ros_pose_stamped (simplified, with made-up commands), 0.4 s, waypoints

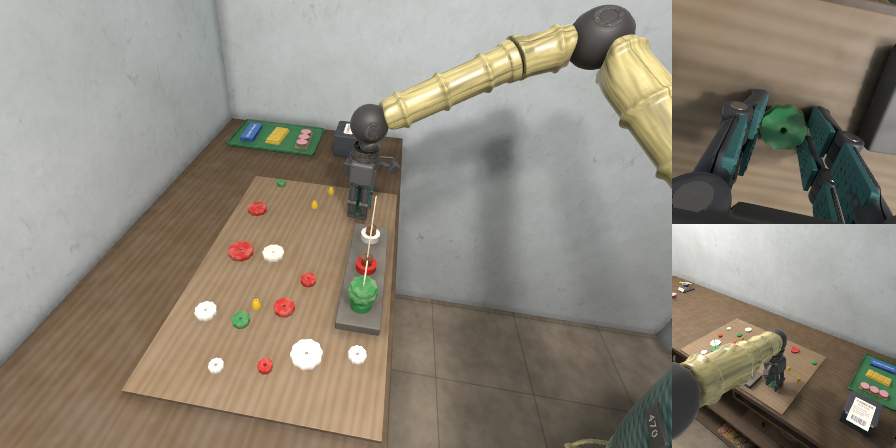R 766 -367 29, 1 0 -100, -16 99 0, 39. Camera 519 374 607, 30 -71 -64, -90 -43 5
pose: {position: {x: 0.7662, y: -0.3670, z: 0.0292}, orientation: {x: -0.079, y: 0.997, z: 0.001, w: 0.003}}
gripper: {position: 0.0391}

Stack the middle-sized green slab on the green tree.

pose: {position: {x: 0.7654, y: -0.3652, z: 0.0432}, orientation: {x: -0.083, y: 0.997, z: 0.003, w: 0.003}}
gripper: {position: 0.0304}
